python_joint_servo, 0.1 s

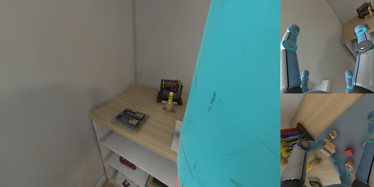R joints -49 13 67 113 -121 65 21, -18 -704 138, 40 -45 -80, -3 86 -50, 23, tips 0 -17 123, 89 0 113, 0 19 123, -89 0 114. L joints 11 42 20 115 -64 72 -127, 409 291 410, 36 -93 -7, -92 -37 11, 126, tips 0 73 123, 73 0 123, 0 -73 123, -73 0 123. Torso joints 608. Base. Head -59 25. Camera 123 -79 375, 47 -78 -42, -86 -51 0
right.servo_j([-0.860, 0.227, 1.164, 1.969, -2.114, 1.134, 0.360])
right.gripper.move(0.023)
right.move_thumb(0.000, -0.017, 0.123)
right.move_index(0.089, 0.000, 0.113)
right.move_middle(0.000, 0.019, 0.123)
right.move_ring(-0.089, 0.000, 0.114)
left.servo_j([0.186, 0.728, 0.352, 2.003, -1.122, 1.263, -2.224])
left.gripper.move(0.126)
left.move_thumb(0.000, 0.073, 0.123)
left.move_index(0.073, 0.000, 0.123)
left.move_middle(0.000, -0.073, 0.123)
left.move_ring(-0.073, 0.000, 0.123)
torso.move(0.608)
base.move(0.000, 0.000, 0.000)
head.move(-1.030, 0.437)

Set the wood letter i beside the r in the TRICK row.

right.servo_j([-0.797, 0.147, 1.207, 2.038, -1.992, 1.019, 0.309])
right.gripper.move(0.008)
right.move_thumb(0.000, -0.015, 0.122)
right.move_index(0.089, 0.000, 0.114)
right.move_middle(0.000, 0.014, 0.122)
right.move_ring(-0.088, 0.000, 0.115)
left.servo_j([0.186, 0.727, 0.351, 2.002, -1.122, 1.263, -2.225])
